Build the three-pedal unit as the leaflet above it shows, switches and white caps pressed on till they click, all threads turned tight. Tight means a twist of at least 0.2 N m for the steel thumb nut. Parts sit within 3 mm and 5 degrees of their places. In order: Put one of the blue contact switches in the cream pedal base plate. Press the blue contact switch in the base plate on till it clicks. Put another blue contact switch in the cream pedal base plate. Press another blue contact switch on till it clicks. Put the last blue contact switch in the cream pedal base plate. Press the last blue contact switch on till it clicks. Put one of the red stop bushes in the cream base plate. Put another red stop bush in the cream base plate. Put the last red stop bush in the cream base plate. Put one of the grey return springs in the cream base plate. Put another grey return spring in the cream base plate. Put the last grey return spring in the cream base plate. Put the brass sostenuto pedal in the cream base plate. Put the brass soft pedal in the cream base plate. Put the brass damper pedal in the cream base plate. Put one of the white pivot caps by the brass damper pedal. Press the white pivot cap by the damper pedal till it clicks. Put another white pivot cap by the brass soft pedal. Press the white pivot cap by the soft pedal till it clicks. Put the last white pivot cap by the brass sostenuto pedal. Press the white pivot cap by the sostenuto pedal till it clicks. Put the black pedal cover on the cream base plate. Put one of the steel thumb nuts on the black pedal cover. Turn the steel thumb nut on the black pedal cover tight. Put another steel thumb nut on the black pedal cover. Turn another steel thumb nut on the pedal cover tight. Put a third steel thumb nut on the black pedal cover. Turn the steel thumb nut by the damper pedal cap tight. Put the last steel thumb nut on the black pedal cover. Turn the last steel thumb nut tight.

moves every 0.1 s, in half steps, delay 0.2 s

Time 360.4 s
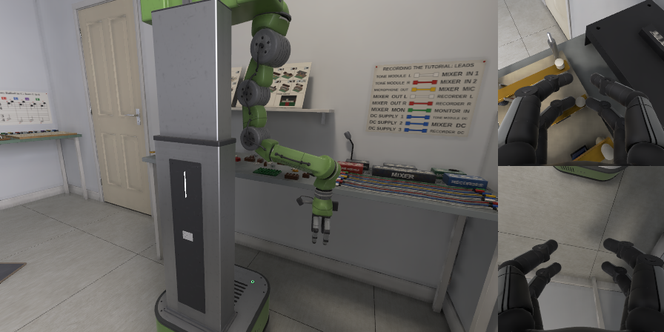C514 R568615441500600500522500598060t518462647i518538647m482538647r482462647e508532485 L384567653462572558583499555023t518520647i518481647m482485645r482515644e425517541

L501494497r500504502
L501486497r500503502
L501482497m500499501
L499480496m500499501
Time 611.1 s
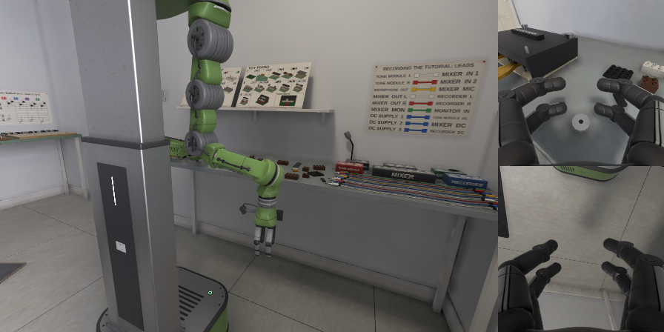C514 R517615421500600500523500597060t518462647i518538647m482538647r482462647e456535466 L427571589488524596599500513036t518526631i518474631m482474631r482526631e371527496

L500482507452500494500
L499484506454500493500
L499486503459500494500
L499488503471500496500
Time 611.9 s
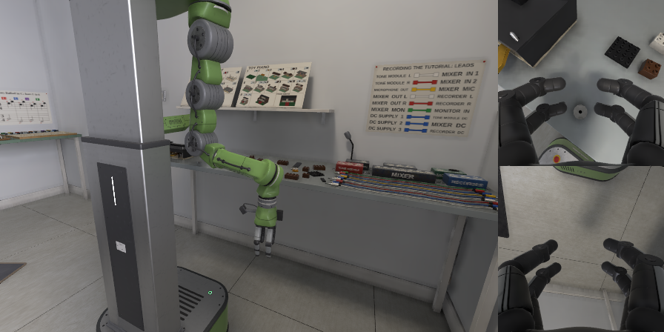C514 R517615421500600500523500597060t518462647i518538647m482538647r482462647e456535466 L427566590492574567599500512036t518526631i518474631m482474631r482526631e375519496

hold
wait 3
L498502501
hold
L497500499
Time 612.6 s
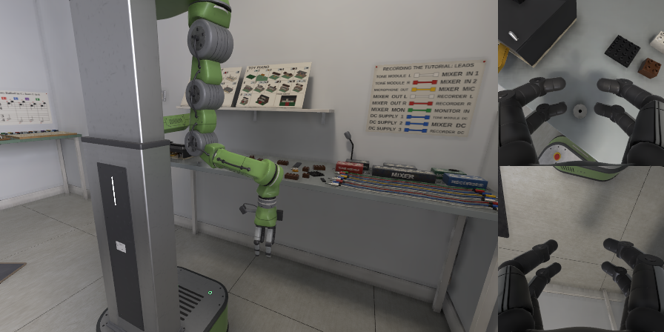C514 R517615421500600500523500597060t518462647i518538647m482538647r482462647e456535466 L427566590492574566599500512036t518526631i518474631m482474631r482526631e375519497

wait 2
Lr500501500
Lt500510505i500490506m500490506r500510506
Lt500534510i500465512m500465512r500535512
Lt500559503i500439505m500439505r500561505
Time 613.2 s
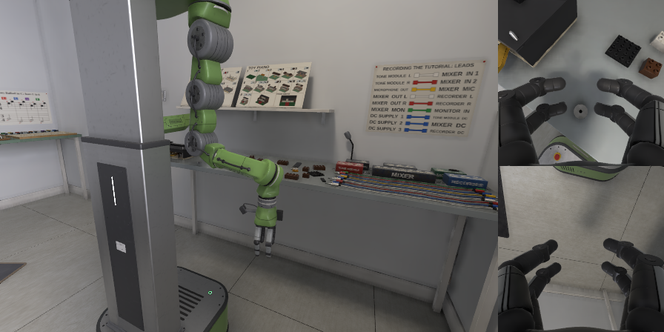C514 R517615421500600500523500597060t518462647i518538647m482538647r482462647e456535466 L427566590492574566599500512036t518526631i518474631m482474631r482526631e375519497

Lt500560492i500437492m500437492r500563492
Lt500539487i500459487m500459487r500541487
Lt500519489i500480488m500480488r500521488
hold
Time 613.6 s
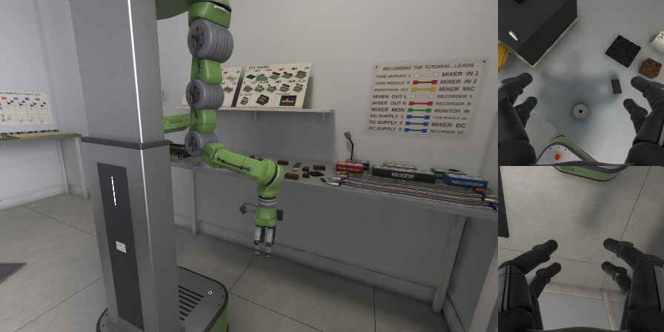C514 R517615421500600500523500597060t518462647i518538647m482538647r482462647e456535466 L427566590492574566599500512126t518582638i518418640m482418640r482582640e375519497

hold
L497500499500494500500t500496504i500503502m500503502r500496503
L497498499497488499500t500490509i500509506m500510506r500489507
L499498496497480499500t500488510i500513508m500513508r500487508
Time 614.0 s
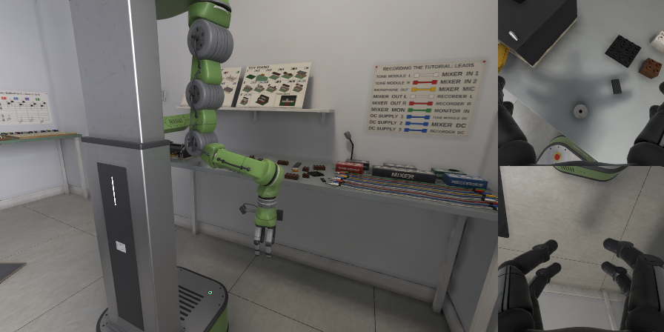C514 R517615421500600500523500597060t518462647i518538647m482538647r482462647e456535466 L427566590492574566599500512126t518600627i518401631m482401631r482602629e375519497

L498498494494472499500t500488510i500512508m500512508r500488508
L500496493494466499500t500487508i500509506m500511507r500490507
L498496494494464499500t500488508i500511507m500512508r500488508
L498496494493464497500t500489506i500512507m500512507r500486508
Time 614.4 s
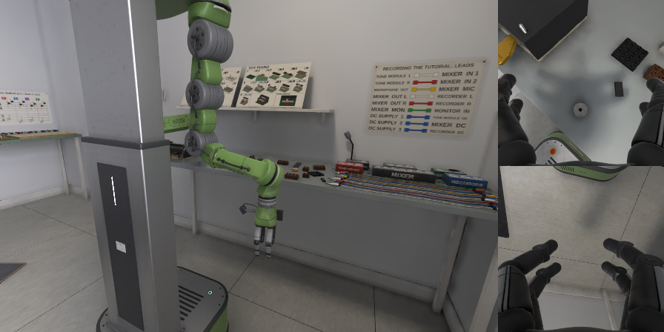C514 R517615421500600500523500597060t518462647i518538647m482538647r482462647e456535466 L427566590483576563597500526126t518588638i518413638m482412638r482590637e379519500

L498496494493464497500t500492504i500512505m500511505r500486506
L500496493495464496500t500492501i500512502m500512502r500487503
L499498491495464496500t500494500i500511501m500511500r500489501
L497500492495464496500t500496500i500512500m500511500r500488500
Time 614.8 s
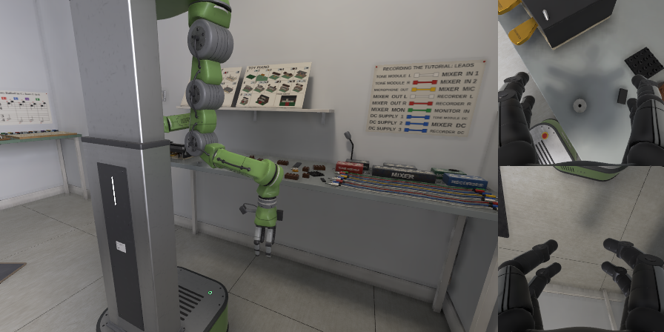C514 R517615421500600500523500597060t518462647i518538647m482538647r482462647e456535466 L426565588469579553586500551126t518574646i518425646m482426646r482575646e386518506

L496502493495466496500t500497500i500512500m500511500r500489500
L497510495496476498500t500494500i500512500m500512500r500489500
L498518497497488499500t500490500i500512500m500512500r500489500
L498520497t500490500i500512500m500511500r500488500
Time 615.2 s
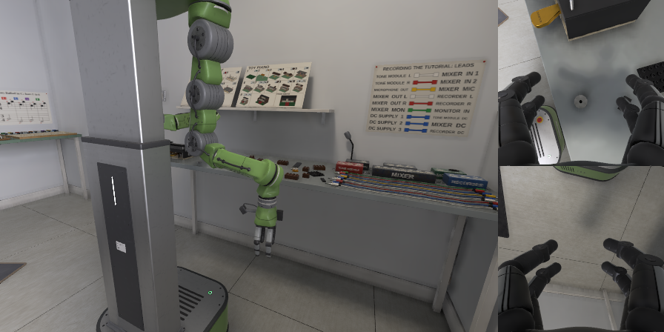C514 R517615421500600500523500597060t518462647i518538647m482538647r482462647e456535466 L425566586459581541570500571111t518567647i518440647m482440647r482560647e392516511

L499514498500498500500t500490500i500512500m500512500r500488500
L499508498t500491500i500512500m500512500r500488500
Lt500491500i500512500m500512500r500488500
Lt500490500i500512500m500512500r500488500
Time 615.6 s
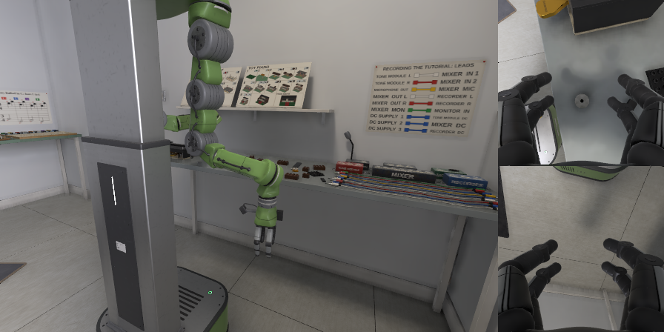C514 R517615421500600500523500597060t518462647i518538647m482538647r482462647e456535466 L425569586456582537566501576085t518556647i518455647m482454647r482546647e394516513

Lt500490500i500512500m500512500r500488500
Lt500490500i500505500m500505500r500495500
Lt500489500i500505500m500505500r500495500
Lt500488500m500503500r500496500
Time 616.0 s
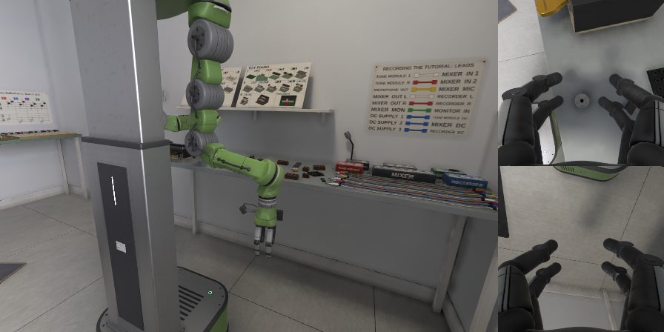C514 R517615421500600500523500597060t518462647i518538647m482538647r482462647e456535466 L425570586456582537565501576058t518543647i518469647m482468647r482532647e394517513

Lt500495500i500502500m500502500r500498500
Lt500496499i500508498m500509498r500491498
Lt500499500i500501500m500501500r500499500
Lt500497499i500503499m500503499r500497499
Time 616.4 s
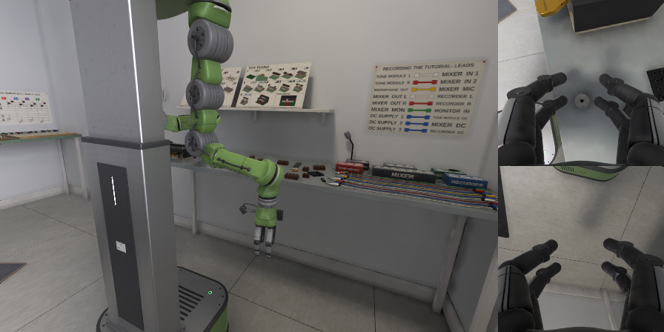C514 R517615421500600500523500597060t518462647i518538647m482538647r482462647e456535466 L425570586456582537565500576041t518531647i518473647m482473647r482527647e394517513

Lt500490498i500511497m500510497r500489497
Lt500497500i500498500m500498500r500502500
Li500495501
Li500492502
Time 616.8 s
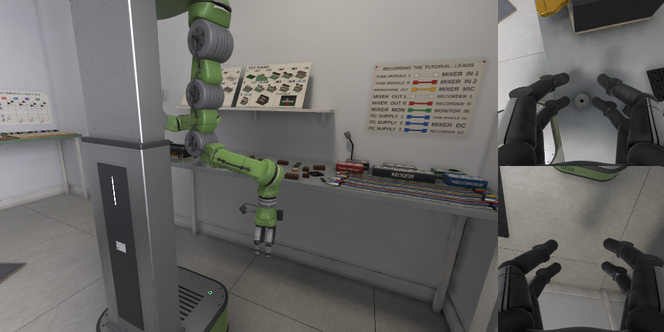C514 R517615421500600500523500597060t518462647i518538647m482538647r482462647e456535466 L425570586456582537565500576032t518527646i518479645m482478645r482522645e394517513

hold
hold
hold
L497500499500494500500
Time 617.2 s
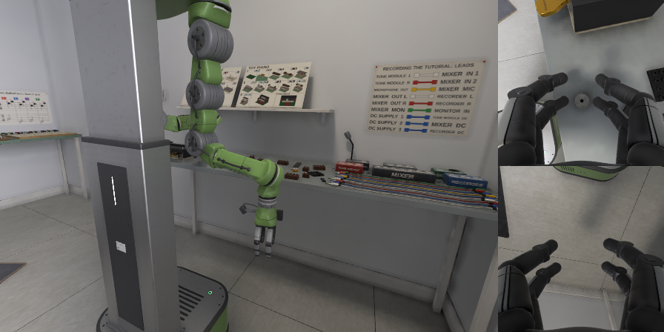C514 R517615421500600500523500597060t518462647i518538647m482538647r482462647e456535466 L425570586456582537565500576036t518526646i518474646m482475646r482525646e394517513

L497500499500486500500
L500500500500476500500
L500500500502466499500
L499498498502462499500
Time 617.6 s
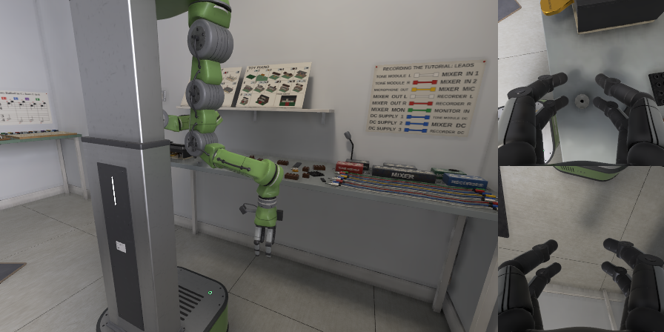C514 R517615421500600500523500597060t518462647i518538647m482538647r482462647e456535466 L425570585454582534560501580036t518526646i518474646m482475646r482526646e395516514

L497500499499462498500
L499506498499466498500
L499516498500474500500
L499530498500486500500
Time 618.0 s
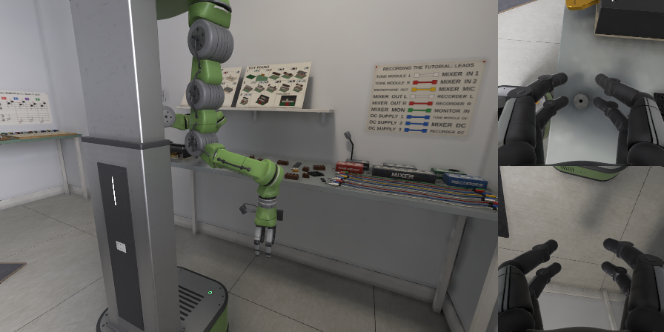C514 R517615422500600500523500597060t518462647i518538647m482538647r482462647e456535466 L425570585447582521536500593036t518526646i518474646m482475646r482526646e401514520

L499538498
L497532499
L499520498
hold
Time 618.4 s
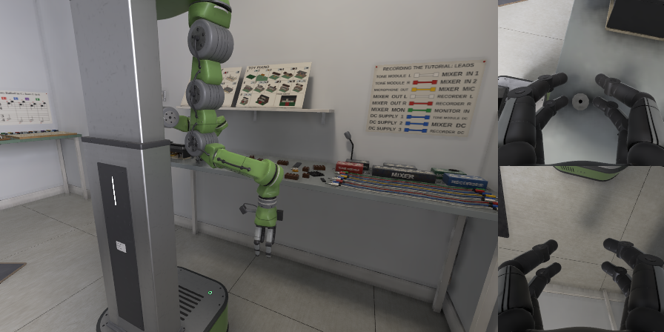C514 R517615422500600500523500597060t518462647i518538647m482538647r482462647e456535466 L425577585445582515527500596036t518526646i518474646m482474646r482526646e404515523

L499502498
hold
Lm500499501r500501501
Lt500496500i500504500m500503501r500497501
Lt500495500i500505500m500504500r500496500
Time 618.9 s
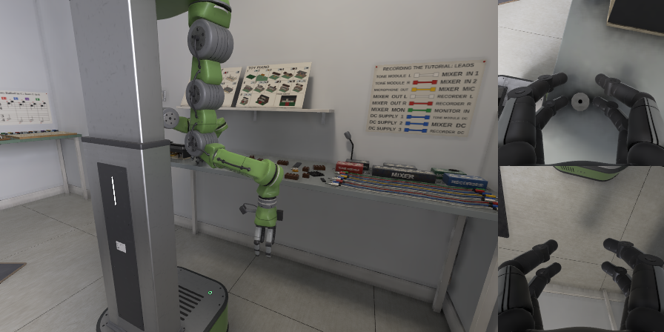C514 R517615421500600500523500597060t518462647i518538647m482538647r482462647e456535466 L425578585445582516527500596036t518526646i518474646m482474646r482526646e404516523

Lm500505500r500495500
Lt500495500i500505500m500505500r500494500
Lt500496500i500504500m500505500r500495500
Lm500505500r500496500
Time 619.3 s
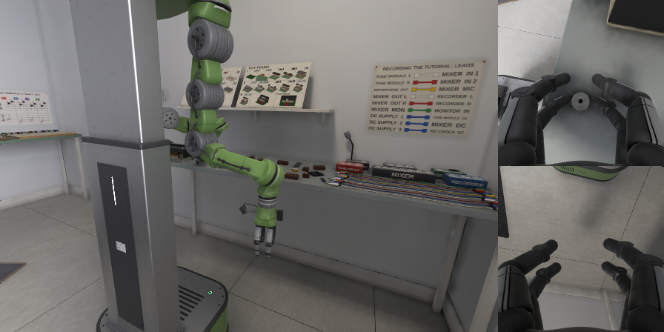C514 R517615421500600500523500597060t518462647i518538647m482538647r482462647e456535466 L425578585445582516527500596027t518521646i518479646m482476647r482522647e404516523

Li500502499m500503499r500497499
L496502498t500494498i500509497m500511497r500489497
L496500498t500488495i500517493m500519493r500481492
L497490499t500486494i500520492m500523491r500477491
L497476499t500505502i500493503m500503500r500499500
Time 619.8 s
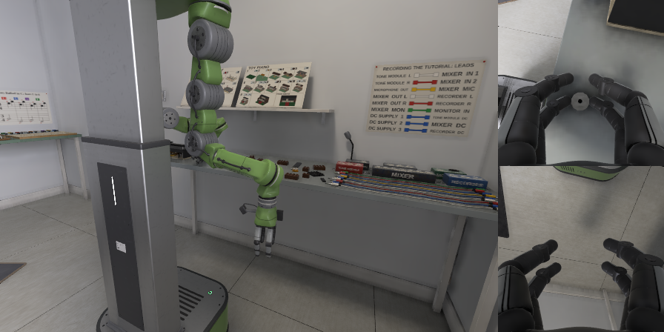C514 R517615421500600500523500597060t518462647i518538647m482538647r482462647e456535466 L425578585445582516527500596017t518517646i518484645m482479646r482519646e404516523

L499462498r500499501
L497458499
L499462498m500505500
L499474498r500496499
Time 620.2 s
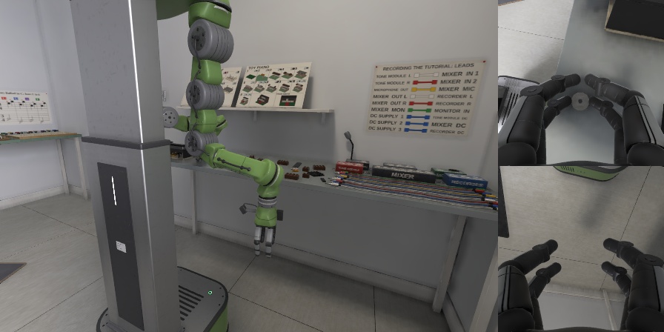C514 R517615422500600500523500597060t518462647i518538647m482538647r482462647e456535466 L425574585445582516528500596010t518514645i518488645m482480647r482520647e403514523

Lm500505499
L497496499r500495498
Lm500506498r500494498
hold
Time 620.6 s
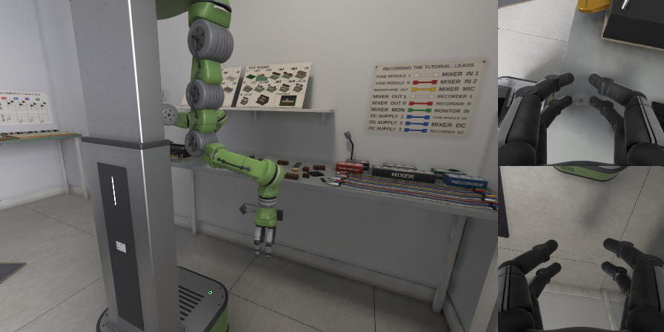C514 R517615421500600500523500597060t518462647i518538647m482538647r482462647e456535466 L425568585445582516528500596018t518517646i518483646m482480648r482520648e403512522

Lm500506498r500494498
Lm500507498r500493498
hold
L499498498r500492497
Lm500507497
Lm500508497r500491497
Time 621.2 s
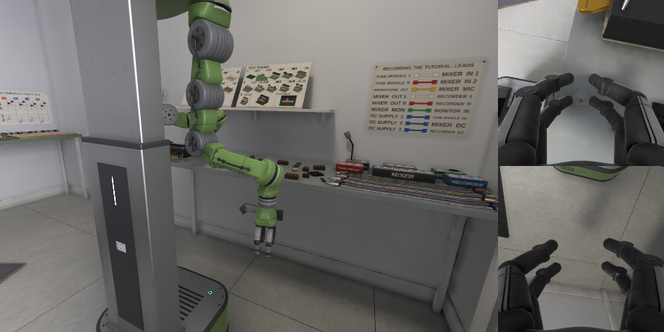C514 R517615421500600500523500597060t518462647i518538647m482538647r482462647e456535466 L425568585445582516528500596018t518517646i518483646m482481647r482520647e403512522

hold
Lm500509497
L494496502r500491497
L487492509500502500500
L471484522500504500500m500510496r500490497
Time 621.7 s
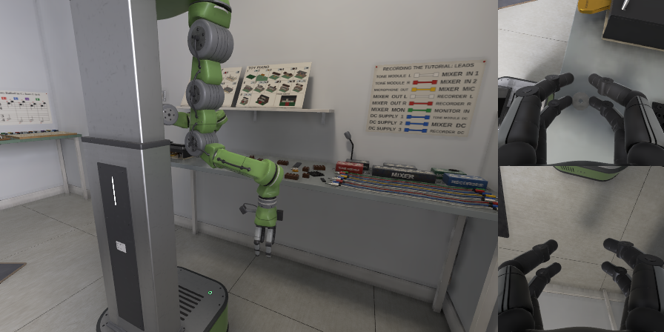C514 R517615422500600500523500597060t518462647i518538647m482538647r482462647e456535466 L425568585445582516528500596018t518517646i518483646m482481647r482519647e403512522

Re499500498 L456474532500508500500e481488501
L440466543500510500500r500489497
L429460553500512500500m500510497
L424456559500512500500m500511497
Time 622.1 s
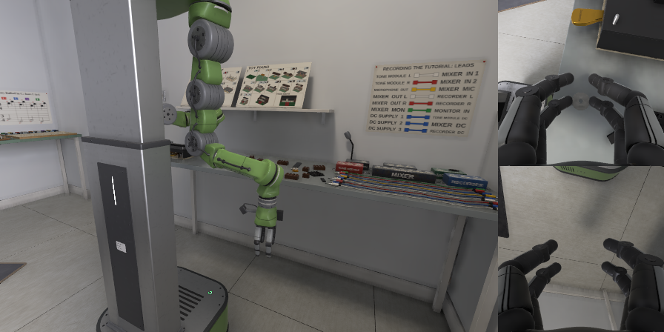C514 R517615422500600500523500597060t518462647i518538647m482538647r482462647e456535466 L420565589446582517531500595018t518517646i518483646m482481647r482519647e401511523

L425454561501512502500r500488497
L429460556503512501500
L436468551503510501500m500512496
L451486535501508502500r500488496
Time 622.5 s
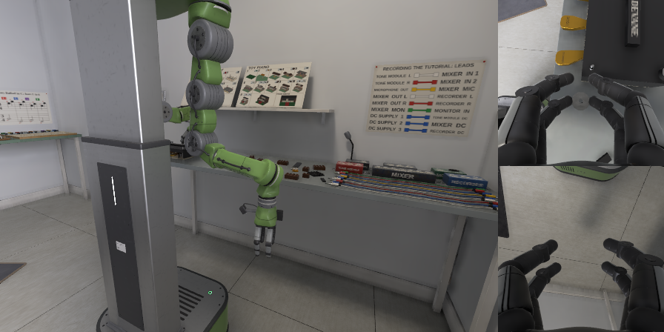C514 R517615421500600500523500597060t518462647i518538647m482538647r482462647e456535466 L405556602448582522539500592018t518517646i518483646m482481647r482519647e395509524

L474508518m500513496
L490520507r500487495
L498518501
L499512498m500514496
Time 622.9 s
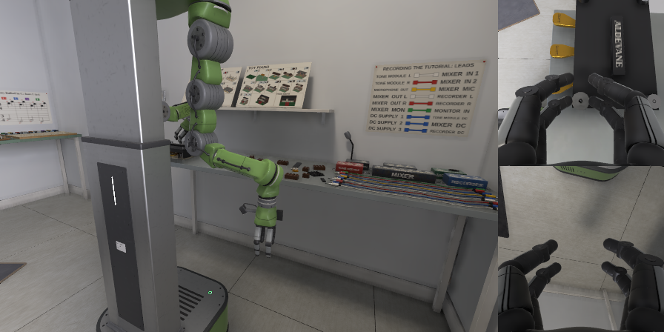C514 R517615422500600500523500597060t518462647i518538647m482538647r482462647e456535466 L394554610449582525544500590018t518517646i518483646m482481647r482519647e392509526

Lr500487495
L499498498
Lm500515495
hold
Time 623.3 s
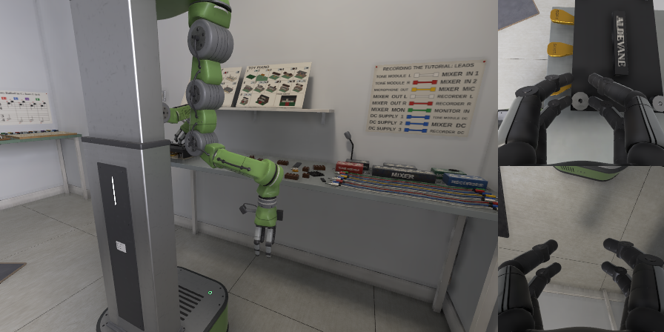C514 R517615422500600500523500597060t518462647i518538647m482538647r482462647e456535466 L394556611448582525544500590018t518517646i518483646m482481647r482519647e392510526

Lr500486495
L501500497m500516494
L501502497
L501504497
L502504499r500486494
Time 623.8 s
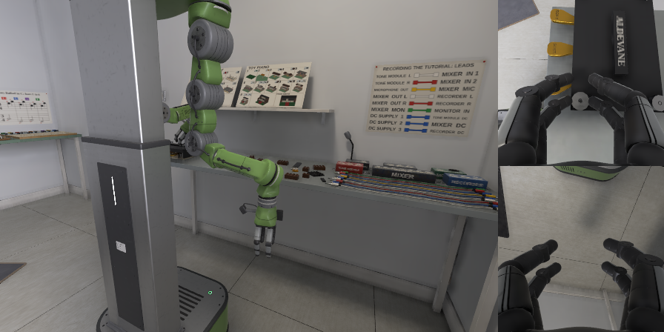C514 R517615422500600500523500597060t518462647i518538647m482538647r482462647e456535466 L394557611448582525544500590018t518517646i518483646m482481647r482519647e392510526

L499504498m500517493r500485494
L499506498
L499506498
L499506498
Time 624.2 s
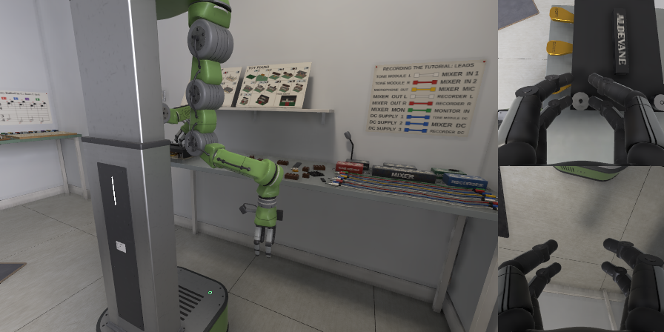C514 R517615422500600500523500597060t518462647i518538647m482538647r482462647e456535466 L395558611448582525544500590018t518517646i518483646m482481647r482519647e392511526

L499510498m500517493r500484494
L499510498
Lr500483494
L499500498
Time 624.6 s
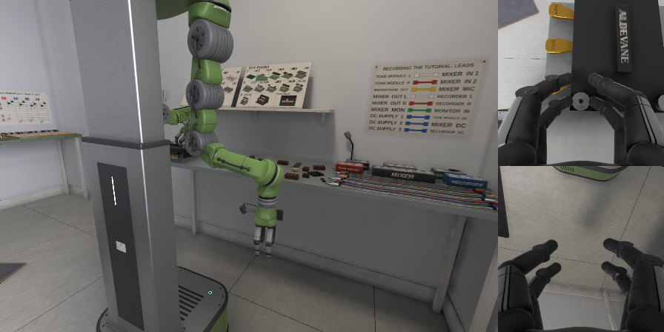C514 R517615422500600500523500597060t518462647i518538647m482538647r482462647e456535466 L395560611448582525544500590018t518517646i518483646m482482647r482519647e392511526

Lm500518493
hold
Lt500505500i500496500m500514494r500487494
Lt500508500i500492500m500509495r500491495
Li500493500m500508495r500492495
Lm500507495r500493496
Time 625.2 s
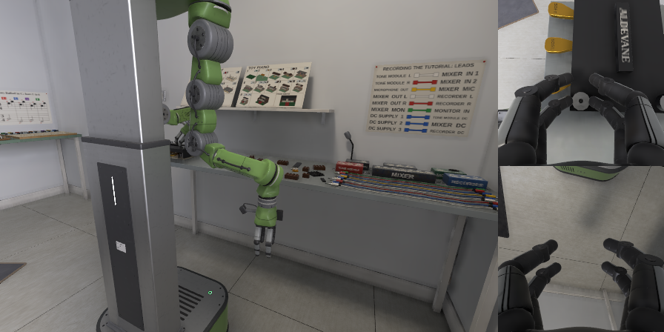C514 R517615422500600500523500597060t518462647i518538647m482538647r482462647e456535466 L395560611448582525544500590023t518520646i518481647m482481646r482519646e392512526

Lm500506496r500494497
Lm500505497r500495497
L501498497499494496500m500504498r500496498
L502498496495472486500m500503499r500497499
L504500495493448476500m500502500r500498500
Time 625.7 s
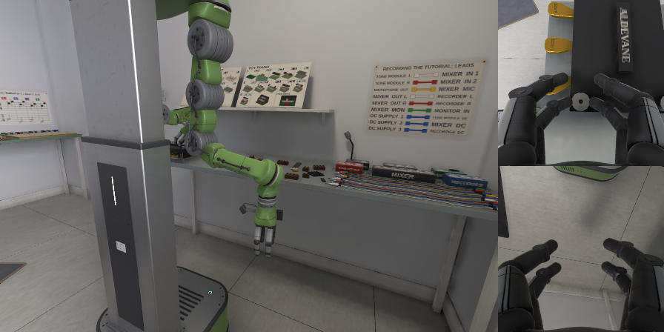C514 R517615422500600500523500597060t518462647i518538647m482538647r482462647e456535466 L394561611448582525544500590034t518525646i518475647m482481644r482520645e392512526

L508502497494434466500m500500501r500499500
L509504499496428459500m500499502r500500501
L508504502501424456500m500496502r500504502
L508504504508418456500m500495502r500506502
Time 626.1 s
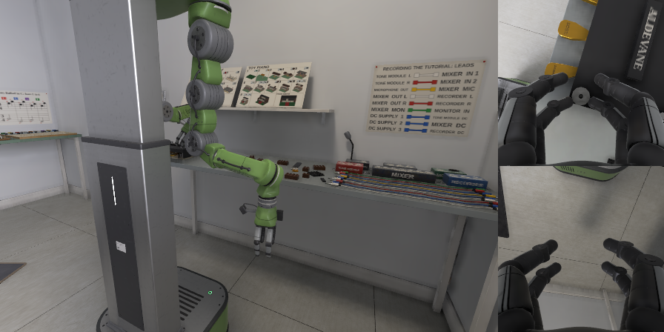C514 R517615421500600500523500597060t518462647i518538647m482538647r482462647e456535466 L396561610457590506512499599034t518525646i518475647m482482644r482518644e393508534

L507504507515414458500m500495501
L504504509520408465500
L498502511523404473500
L495500511521402481500
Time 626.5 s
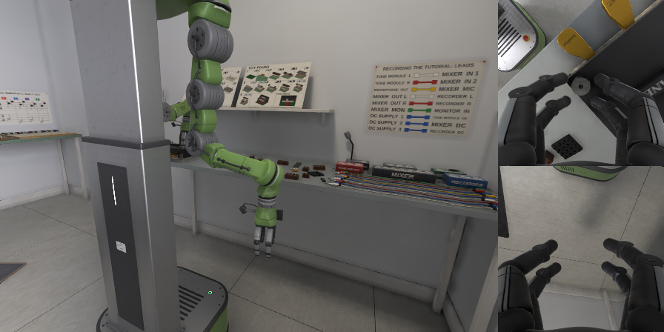C514 R517615422500600500523500597060t518462647i518538647m482538647r482462647e456535466 L399563610489599495453499588034t518525646i518475647m482477646r482523646e388511539

L490500507512400492500
L486500505503398498500
L486498500500398500500
L486498497500398500500
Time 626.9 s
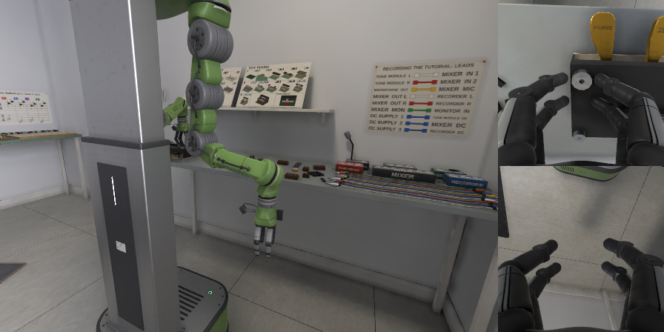C514 R516615421500600500523500597060t518462647i518538647m482538647r482462647e456535466 L399563613503600506406500535034t518525646i518475647m482475646r482524646e385518535

L485498496500396500500
L484500491500398500500
L488498489500400500500
L489498488500402500500
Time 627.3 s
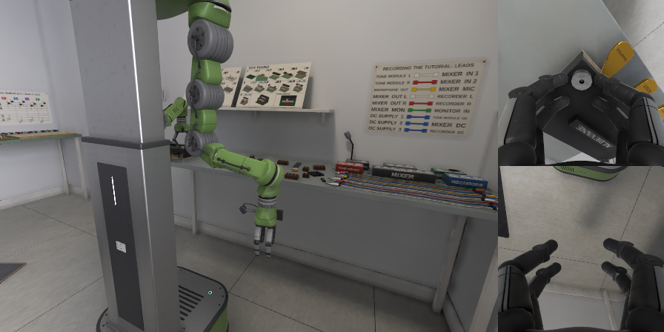C514 R517615422500600500523500597060t518462647i518538647m482538647r482462647e456535466 L396563613498600506408500460034t518525646i518475647m482475646r482524646e385520536

L491500487500404500500
L494500487500406500500
L497498488500412500500
L498498487500418500500
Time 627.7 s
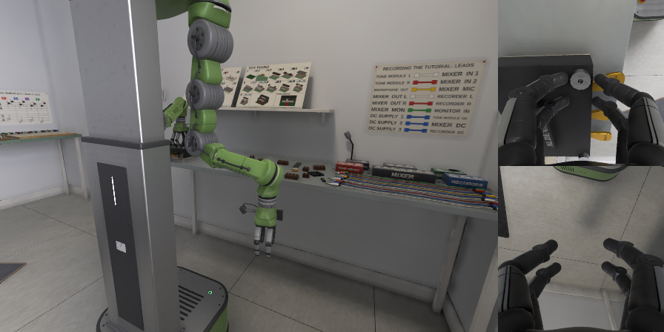C514 R517615422500600500523500597060t518462647i518538647m482538647r482462647e456535466 L393563611494600503459501409034t518525646i518475647m482475646r482524646e385521536

L500500486499422498500
L501498487500426500500
L502498489500434500500
L504498492500448500500t500497500i500504500m500504500r500497500
